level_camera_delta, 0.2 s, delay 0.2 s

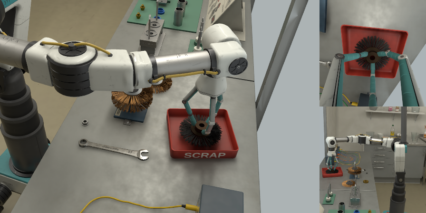R 180 715 713, 0 100 0, 93 0 -36, 32, tips 0 -23 198, 19 11 199, -20 12 199. Base. Camera 767, 5 67 74, 100 -7 0

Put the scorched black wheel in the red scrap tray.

R500518500500500500485t500517495i478486491m521485491 B500500500
